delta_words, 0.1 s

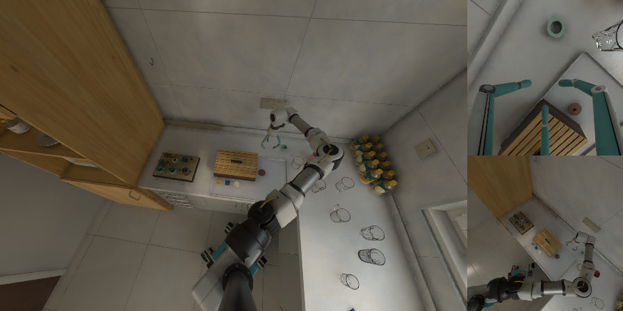R 254 948 654, 0 100 -1, 2 -1 -100, 67, tips 0 -40 199, 34 20 199, -35 20 199. Base. Head -46 59. Camera 1076, 0 86 51, 100 0 0

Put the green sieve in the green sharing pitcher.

R right 72 down 2 away 24 tipaway 0 open 1t500500500i500500500m500500500 B500500500
